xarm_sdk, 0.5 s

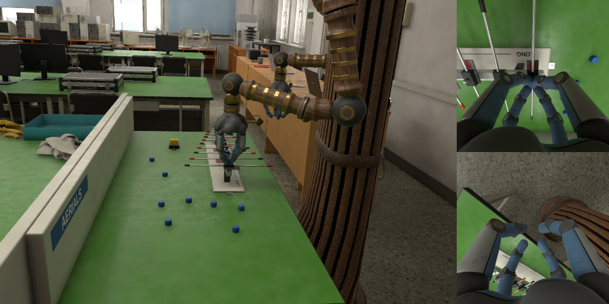R 122 -481 163, 0 0 -100, -13 99 0, 39, tips 0 -29 179, 29 0 179, 0 29 179, -29 0 179. L 356 129 123, 0 -1 -100, -80 60 -1, 12, tips 0 15 177, 16 0 177, 0 -17 177, -16 0 177. Base. Camera 339 1572 624, 1 -95 -31, -100 -3 4
right.set_servo_cartesian([122.4, -480.9, 163.4, -179.9, 0.0, -172.6])
right.set_gripper_position(168)
right.move_thumb(0.0, -29.5, 178.9)
right.move_index(29.1, 0.0, 178.6)
right.move_middle(0.1, 28.8, 178.9)
right.move_ring(-29.3, 0.0, 179.0)
left.set_servo_cartesian([355.6, 129.1, 123.1, -179.5, -0.3, -127.2])
left.set_gripper_position(54)
left.move_thumb(0.0, 15.3, 177.3)
left.move_index(16.0, -0.2, 177.3)
left.move_middle(0.0, -16.8, 177.4)
left.move_ring(-16.2, -0.1, 177.2)
base.move(0.0, 0.0, 0.0)

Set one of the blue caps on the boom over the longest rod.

right.set_servo_cartesian([122.5, -480.8, 163.5, -179.9, -0.1, -172.6])
right.set_gripper_position(169)
right.move_thumb(0.0, -29.8, 178.8)
right.move_index(29.5, 0.0, 178.7)
right.move_middle(0.1, 29.1, 179.0)
right.move_ring(-29.3, 0.0, 179.2)
left.set_servo_cartesian([355.5, 129.7, 125.0, -179.5, -0.2, -127.2])
left.set_gripper_position(104)
left.move_thumb(0.0, 23.4, 177.2)
left.move_index(23.1, -0.2, 177.4)
left.move_middle(0.2, -23.8, 177.5)
left.move_ring(-24.0, -0.1, 177.1)
base.move(0.1, 0.0, 0.0)
